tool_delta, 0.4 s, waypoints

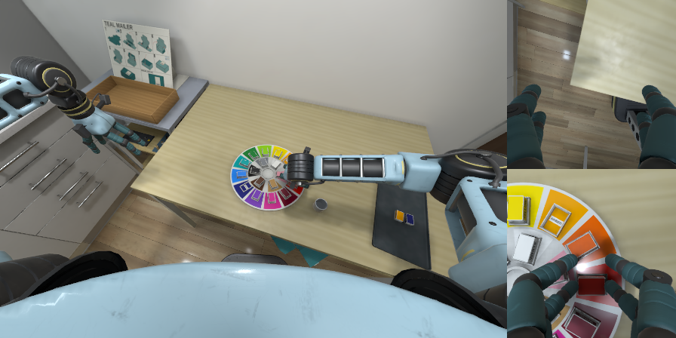R 162 569 314, 19 91 38, 90 0 -44, 30, tips 19 -23 131, 19 23 131, -19 24 132, -19 -24 131. L -422 416 339, 0 100 0, 100 0 -5, 112, tips 19 66 131, 19 -66 131, -19 -66 131, -19 66 131. Base. Camera 611, 0 85 52, 100 0 0

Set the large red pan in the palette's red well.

R498500504500500500501t500500500i500500500m500493499r500507499 L500500500 B500500500
